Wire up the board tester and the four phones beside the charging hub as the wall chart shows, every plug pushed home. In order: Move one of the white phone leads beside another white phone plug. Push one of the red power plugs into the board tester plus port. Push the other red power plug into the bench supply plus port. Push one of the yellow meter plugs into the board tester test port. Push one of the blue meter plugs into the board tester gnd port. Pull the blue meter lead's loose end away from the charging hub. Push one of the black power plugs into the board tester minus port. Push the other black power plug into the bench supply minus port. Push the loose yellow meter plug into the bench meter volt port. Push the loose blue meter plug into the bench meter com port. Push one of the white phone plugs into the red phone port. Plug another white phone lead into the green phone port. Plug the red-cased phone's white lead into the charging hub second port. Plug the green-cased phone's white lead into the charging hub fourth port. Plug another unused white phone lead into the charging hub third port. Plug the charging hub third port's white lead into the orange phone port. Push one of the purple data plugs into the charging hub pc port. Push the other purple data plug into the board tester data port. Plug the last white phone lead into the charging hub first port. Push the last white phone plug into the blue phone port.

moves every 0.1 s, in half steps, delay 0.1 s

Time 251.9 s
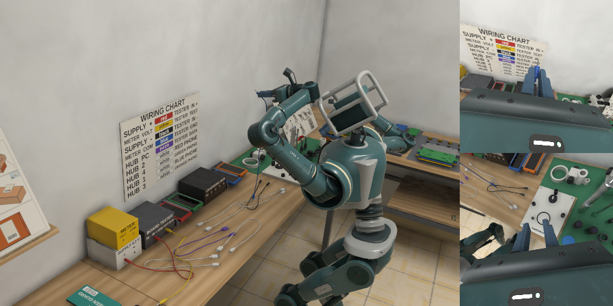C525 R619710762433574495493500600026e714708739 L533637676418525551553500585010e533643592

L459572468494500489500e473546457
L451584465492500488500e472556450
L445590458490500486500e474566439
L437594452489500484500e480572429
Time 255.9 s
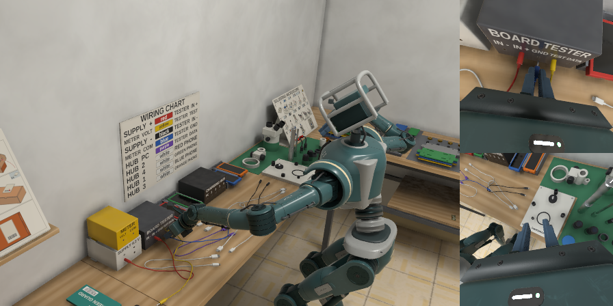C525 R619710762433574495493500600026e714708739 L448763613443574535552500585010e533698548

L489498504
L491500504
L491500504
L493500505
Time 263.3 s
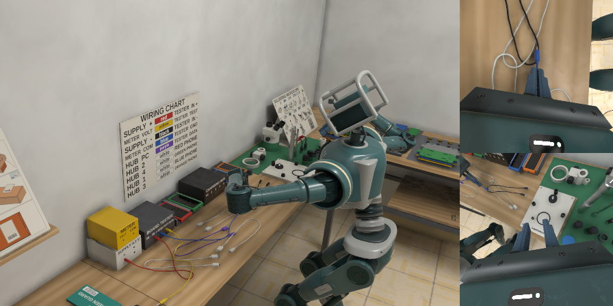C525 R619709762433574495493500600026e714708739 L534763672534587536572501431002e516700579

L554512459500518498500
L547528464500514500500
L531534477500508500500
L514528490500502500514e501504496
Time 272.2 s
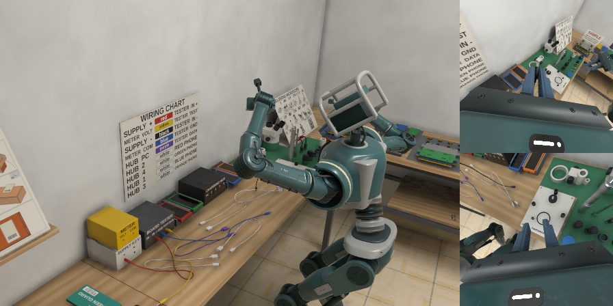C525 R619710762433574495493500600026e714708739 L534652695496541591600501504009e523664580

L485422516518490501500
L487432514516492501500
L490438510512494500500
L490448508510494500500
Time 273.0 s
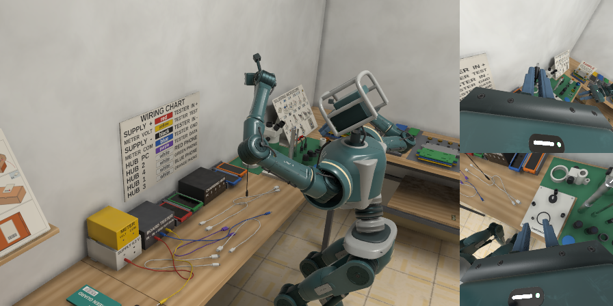C525 R619710762433574495493500600026e714708739 L529624700486522597599500514009e526655586

hold
L500500500
hold
hold
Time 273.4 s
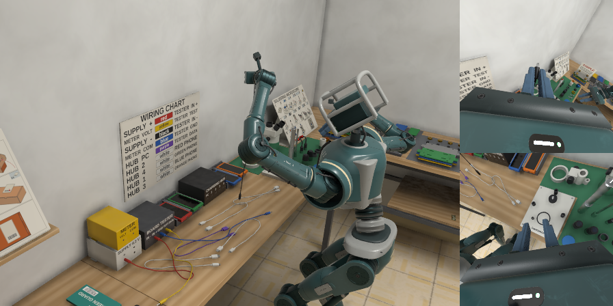C525 R619710762433574495493500600026e714708739 L528623700486521597599500514009e526655587

hold
hold
hold
hold
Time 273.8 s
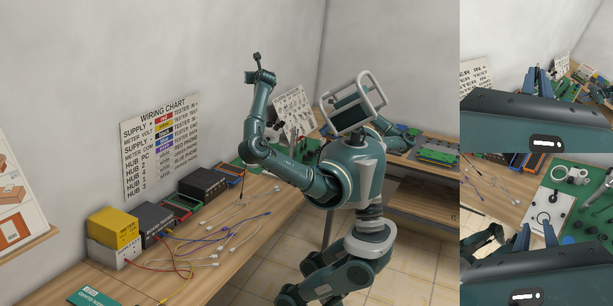C525 R619710762433574495493500600026e714708739 L528623700486521597599500514009e526655587

hold
hold
hold
hold
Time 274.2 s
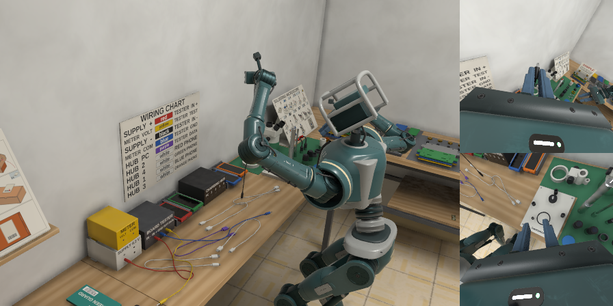C525 R619710762433574495493500600026e714708739 L528623700486521597599500514009e526655587

hold
hold
hold
hold
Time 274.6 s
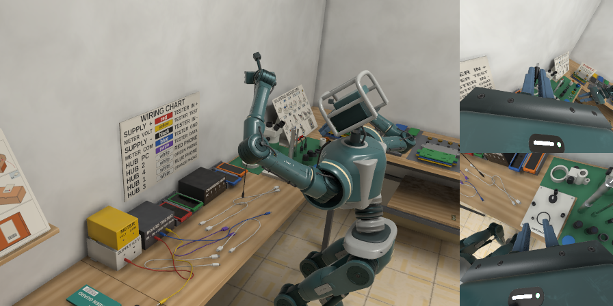C525 R619710762433574495493500600026e714708739 L528623700486521597599500514009e526655587

hold
hold
hold
hold
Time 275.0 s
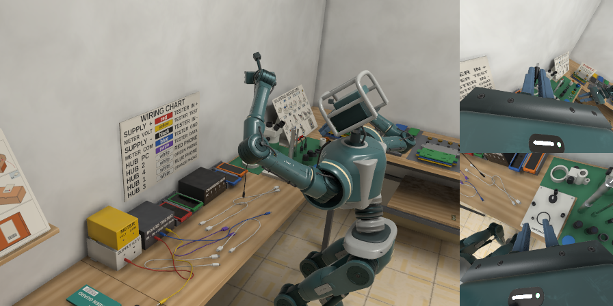C525 R619710762433574495493500600026e714708739 L528623700486521597599500514009e526655587

hold
hold
hold
hold
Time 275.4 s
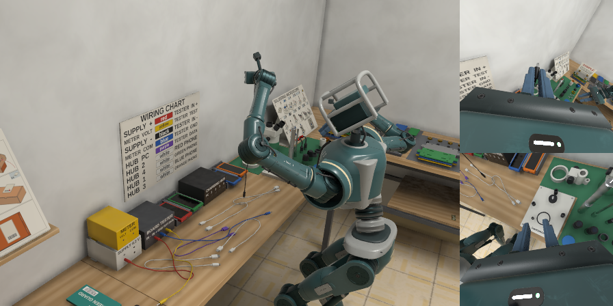C525 R619710762433574495493500600026e714708739 L528623700486521597599500514009e526655587

hold
hold
hold
hold
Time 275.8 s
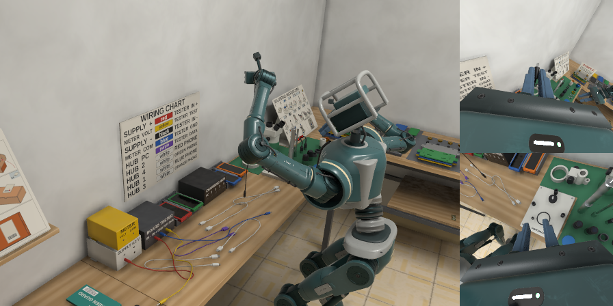C525 R619710762433574495493500600026e714708739 L528623700486521597599500514009e526655587

hold
hold
hold
hold
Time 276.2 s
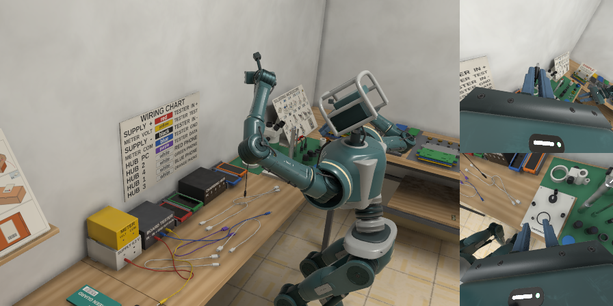C525 R619710762433574495493500600026e714708739 L528623700486521597599500514009e526655587

hold
hold
hold
hold
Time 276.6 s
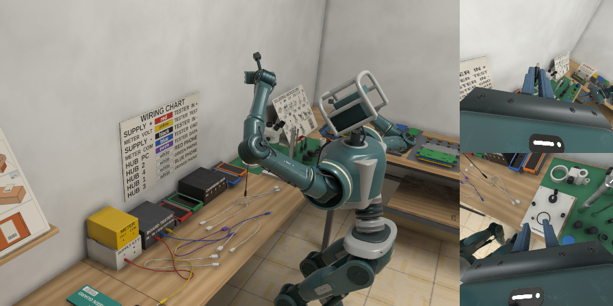C525 R619710762433574495493500600026e714708739 L528623700486521597599500514009e526655587

hold
L497500495
L492500486500498500500
L484500475500494500500
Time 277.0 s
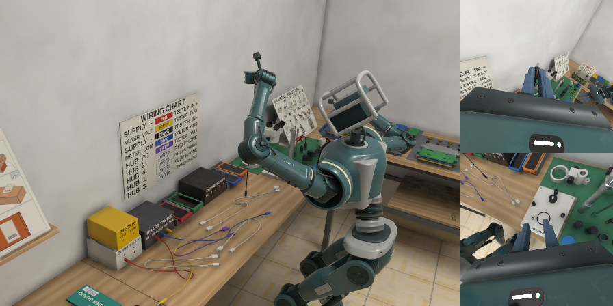C525 R619710762433574495493500600026e714708739 L528623700486521597599501514009e526655586

L476498465500492500500
L469498456500492500500
L467498447500492500500e506510456
L462500440500490500500
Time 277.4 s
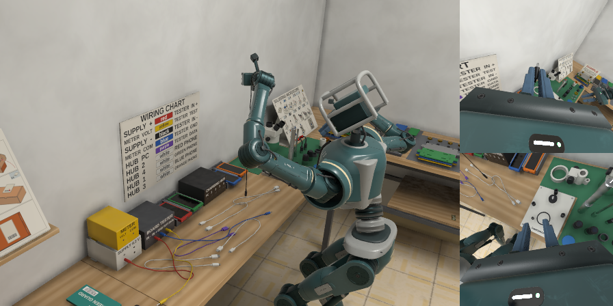C525 R619710762433574495493500600026e714708739 L524623692481521596598500519009e526657581

L457498433500488500500
L449500424498486500500
L443498412498484498500
L436498403500482500500
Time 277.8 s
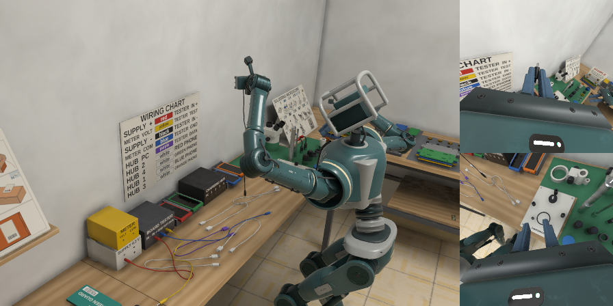C525 R619710762433574495493500600026e714708739 L514623678473521594596500528009e527661570

L431498396500480500500
L428498394500480500500e520528445
L428496392500480500500e523522449
L432496392500480500500
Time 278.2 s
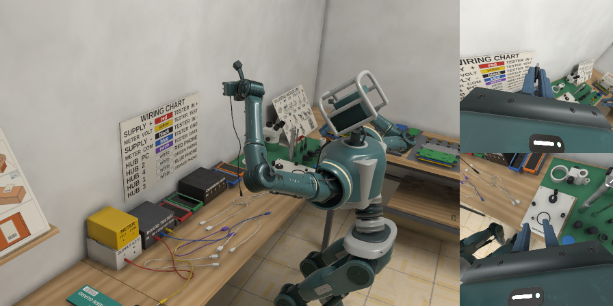C525 R619710762433574495493500600026e714708739 L500622655460521589591500541009e531667558

L430498392498480500500
L430498392498480500500
L430498394500480500500
L430496392500480500500
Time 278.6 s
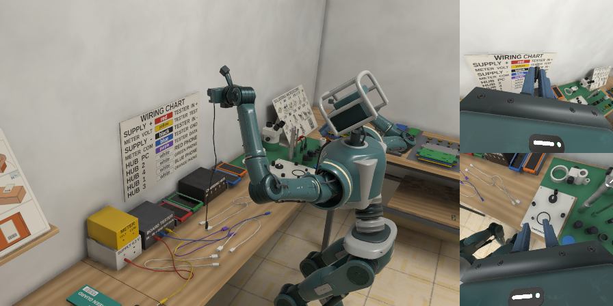C525 R619710762433574495493500600026e714708739 L485622632448521583584500554009e535672550

L432498392500480500500
L432498392500480500500
L430496392500480500500
L430496392500480500500e507492497
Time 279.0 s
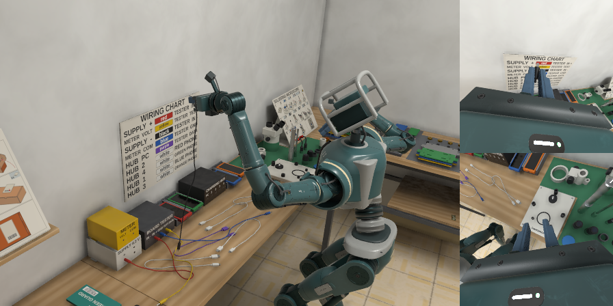C525 R619710762433574495493500600026e714708739 L471622608436521574576500565009e537675547

L432496392500480502500e506488499
L437496397500480502500
L440496406500482500500
L448498417500484500500
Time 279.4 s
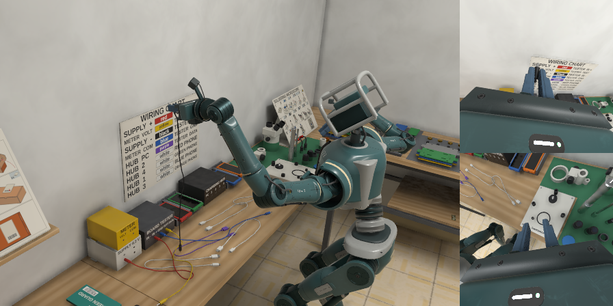C525 R619709762433574495493500600026e714708739 L455621582425521563565500576009e537672548

L456498429500486500500
L460502438498488500500
L465510445498488500500
L472524452498490500500
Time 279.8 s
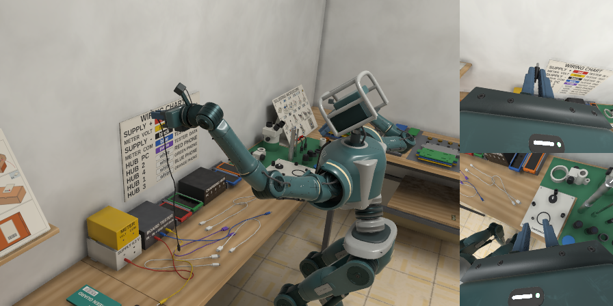C525 R619709762433574495493500600026e714708739 L447622568421521557558500581009e536667551

L483538460498492500500
L499548471497494495500
L513556484496496491500
L527560495494500491500
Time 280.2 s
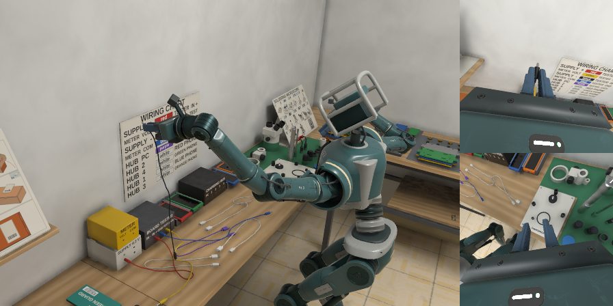C525 R619709762433574495493500600026e714708739 L444631559418524551553500585009e538673547

L536568502494500489500
L539580509492500486500
L542592518492502486500
L544602526491502484500
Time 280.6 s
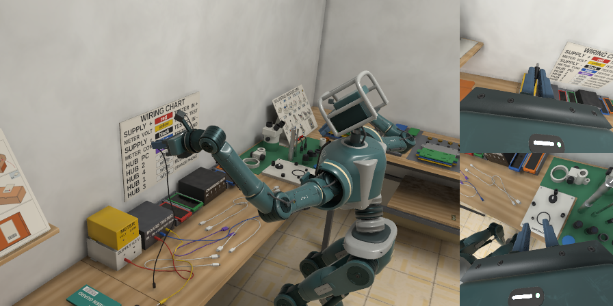C525 R619709762433574495493500600026e714708739 L450644559419533549552500586009e542683539

L545606534489502480500
L544604540487502479500
L543602542487502479500
Re500502500 L535604543487502479500e529528485
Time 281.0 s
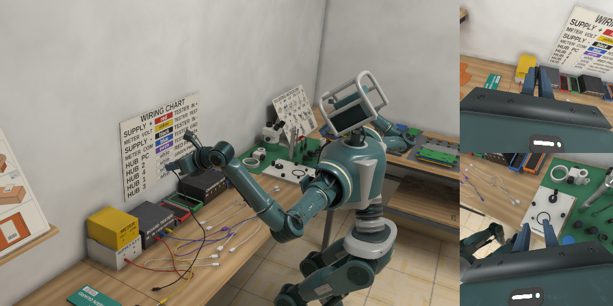C525 R619710762433574495493500600026e714708739 L459666566424546546552500585009e552694531

L524606545489500480500e522524490
L512606547491500484500
L501608549492502486500
L491608549492502486500
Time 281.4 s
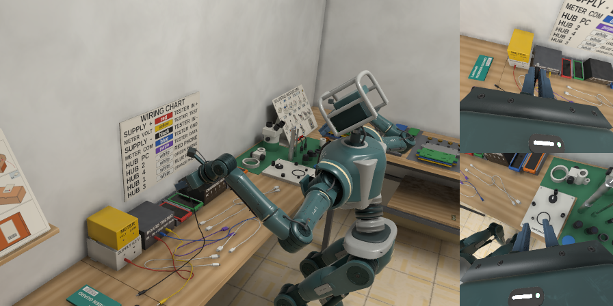C525 R619709762433574495493500600026e714708739 L464689576432560542552500585009e558699528

L483606548492500488500
L476606544494500491500
L469610537496500491500
L462612530495500493500
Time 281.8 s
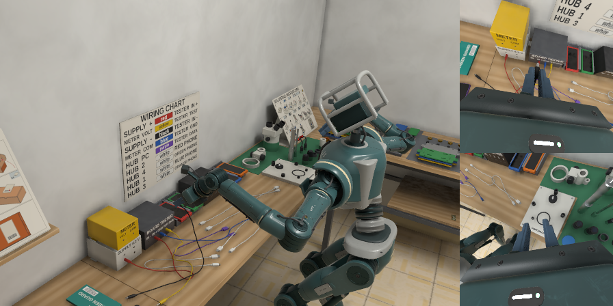C525 R619710762433574495493500600026e714708739 L461712587438568539553500585009e556697529

L461610524497500495500
L460602519497500495500
L461592515
L463582516498500498500
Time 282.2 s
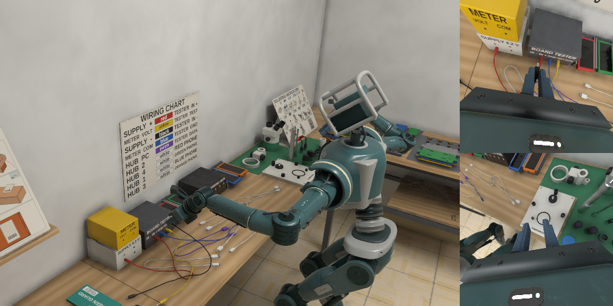C525 R619710762433574495493500600026e714708739 L452736592441572537553500585009e548695534

L465576516498500498500
Re500498500 L465568516e457494537
L469560513498500500500
L474544510498500500500
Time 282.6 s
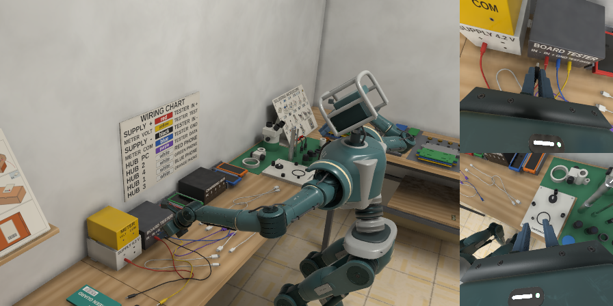C525 R619709762433574495493500600026e714708739 L443754596443574536553500585009e537694543

L482538507
L484526507
L488520508
L491512506
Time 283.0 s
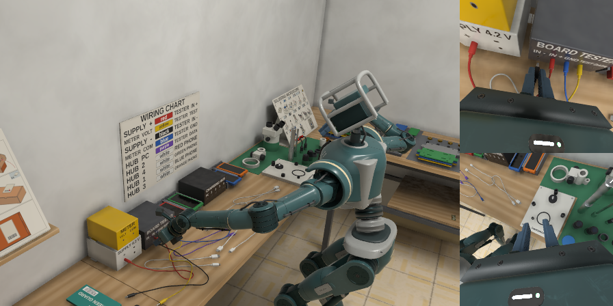C525 R619710762433574495493500600026e714708739 L439762598443574535553500585009e533695547

L493506505
L495502503
hold
L498500500
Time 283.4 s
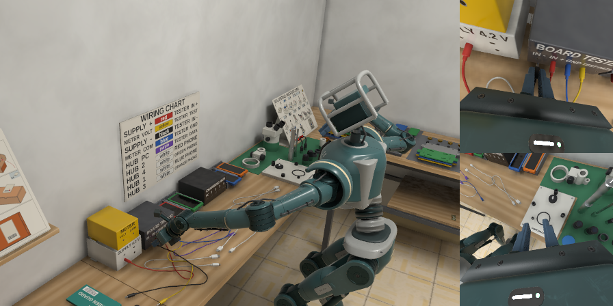C525 R619710762433574495493500600026e714708739 L438763599443574535553500585009e532695549

hold
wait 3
L496500501
L491500503
L489500504
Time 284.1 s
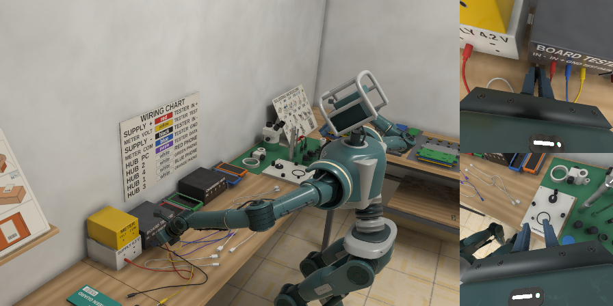C525 R619710762433574495493500600026e714708739 L437763599443574535553500585009e531696549

L491500506
L491498504
L493498505
L493500505
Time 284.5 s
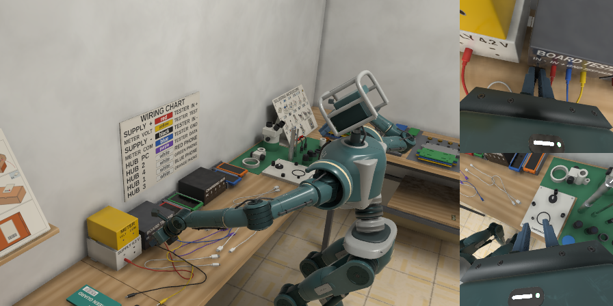C525 R619709762433574495493500600026e714708739 L436763600443574535553500585009e530696551

hold
hold
hold
L491498504
L488500508
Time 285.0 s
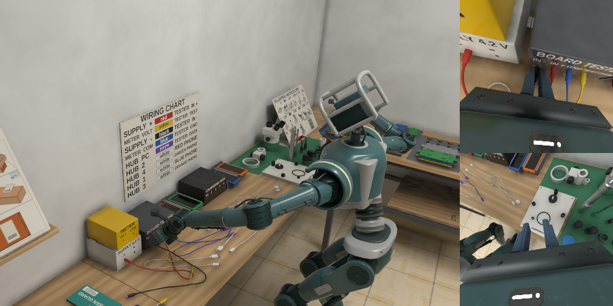C525 R619709762433574495493500600026e714708739 L435763600443574535553500585009e530696551

L484500511
L482500511
L484500511
hold
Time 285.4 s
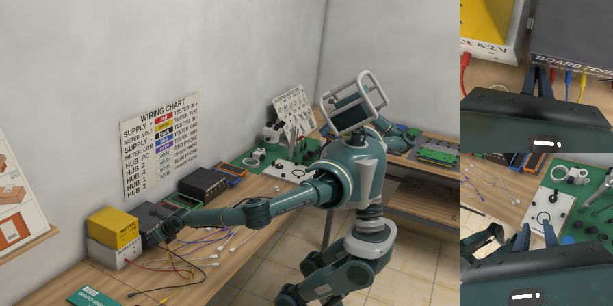C525 R619709762433574495493500600026e714708739 L434763601444575535553500585009e529696553

L493500505
L496500501
L500500500
L502498498
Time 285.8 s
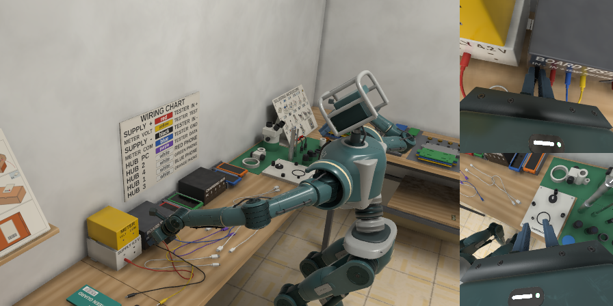C525 R619710762433574495493500600026e714708739 L434763601443575535553500585009e529696553

hold
hold
hold
L502498498500500500510
hold
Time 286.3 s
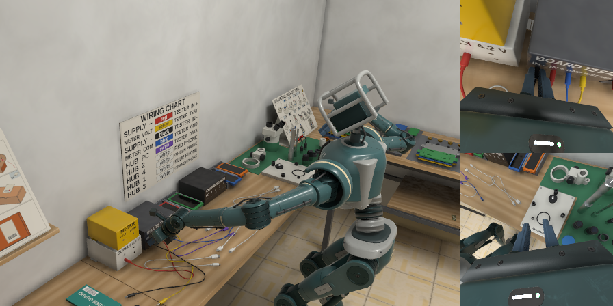C525 R619710762433574495493500600026e714708739 L434763601443574535553500585009e529696552

hold
hold
L502496498
L507484497
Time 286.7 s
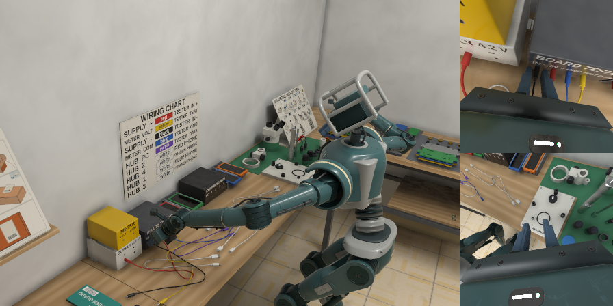C525 R619710762433574495493500600026e714708739 L434763600443574535553500585019e529696552

L514470490
L525458484
L530458479
L525468484
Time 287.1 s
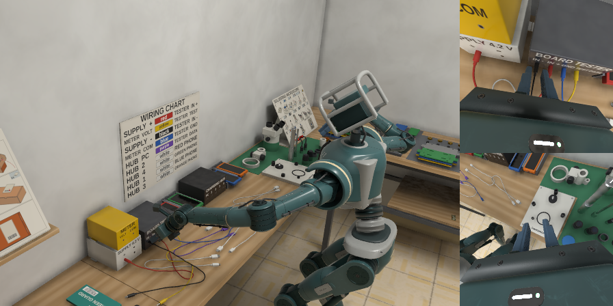C525 R619710762433574495493500600026e714708739 L438756598443574535553500585019e533694547

L516482491
hold
hold
L500500500
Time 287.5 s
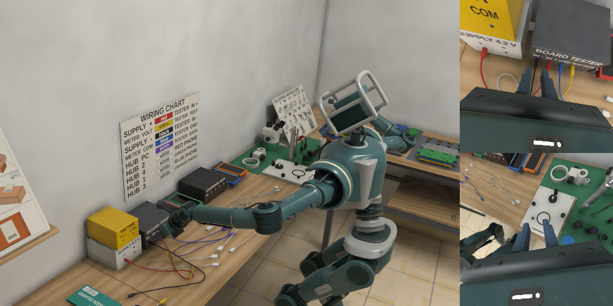C525 R619710762433574495493500600026e714708739 L441753596443574535553500585019e537694543

hold
L499500494500496500500
L499498486500488500500
L496498467500476500500
L491496446500462500500
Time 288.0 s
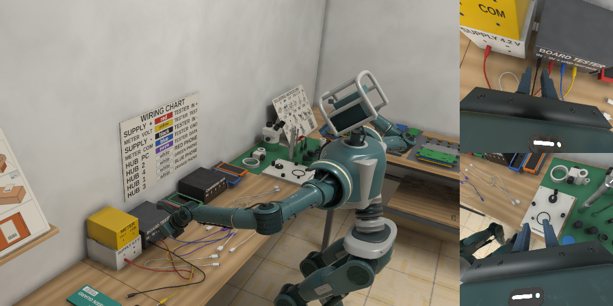C525 R619710762433574495493500600026e714708739 L441752594441574532547500588019e537694542

L488494429500450500500
L487492416500442500500
L487492412500438500500
L489494413500436502500
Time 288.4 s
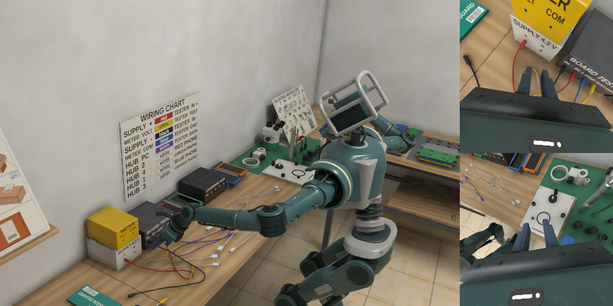C525 R619710762433574495493500600026e714708739 L439751578434575508511500599019e540694540

L492496417498438502500
L494500422498438500500e483492515
Re500502500 L495504426500442500500e480490519
L497510428500452500500
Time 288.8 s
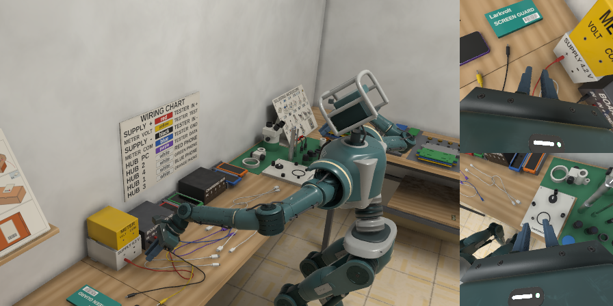C525 R619709762433574495493500600026e714708739 L438751560437575477466500594019e539694541

L495516428500468500500
L494530430500484500500
L494534440
L497528461
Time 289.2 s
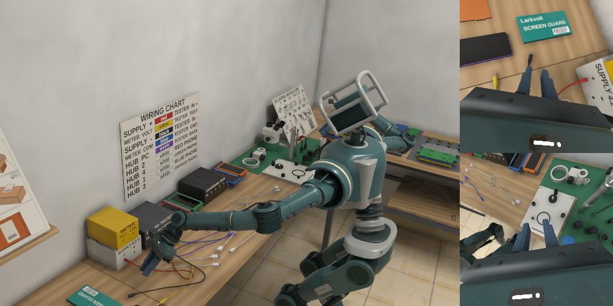C525 R619709762433574495493500600026e714708739 L437756545443575465447500585019e537694543

L497516481
L499508492
L500504498
hold
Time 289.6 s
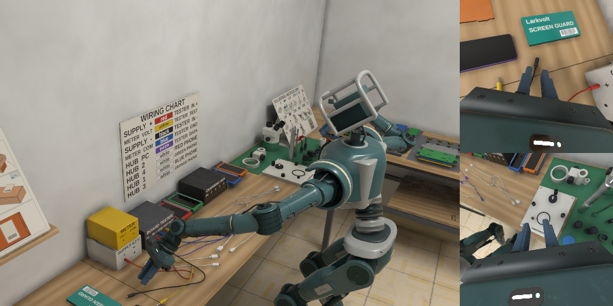C525 R619710762433574495493500600026e714708739 L437759541443575465447500585019e537695543

hold
hold
L492506497500502500500
L483516491
L474528485500502500500
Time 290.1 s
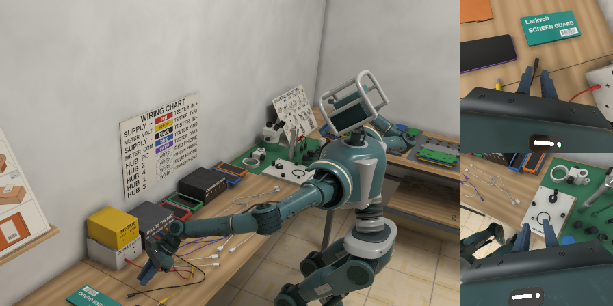C525 R619710762433574495493500600026e714708739 L435760540443575465448500585019e536695544

L469534482500504500500
L474534485
L481528491
L489524496
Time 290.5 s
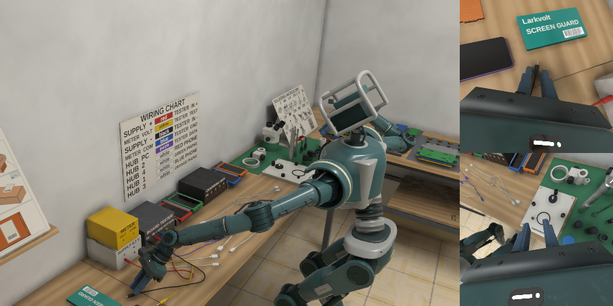C525 R619710762433574495493500600026e714708739 L430767537442575466450500586019e531697550

L494520497
L498512498
hold
hold
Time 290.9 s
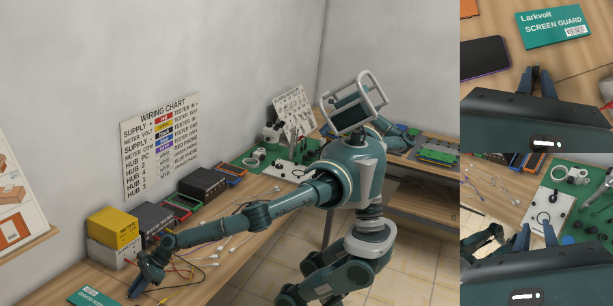C525 R619710762433574495493500600026e714708739 L429770536442574467450499586019e529699552

L498506500498500500481
hold
hold
hold
hold
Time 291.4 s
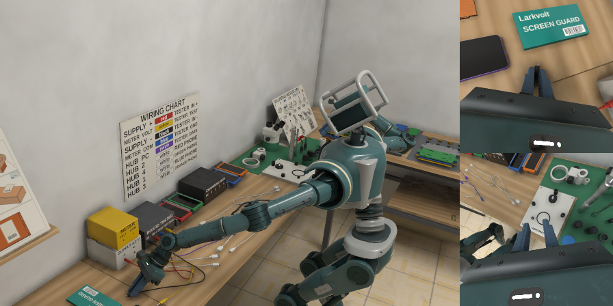C525 R619710762433574495493500600026e714708739 L428770537442574467450500587010e529699553

L503506494
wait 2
L507494497
L510478500
L514454511
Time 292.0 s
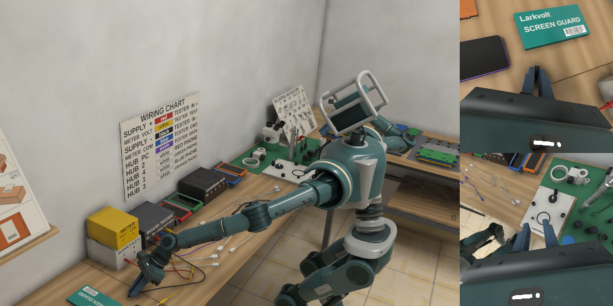C525 R619710762433574495493500600026e714708739 L429769536442574466450500586010e529699552

L517438521500504500500
L516436535500522500500
L513442553500544498500
L512454567502556498500
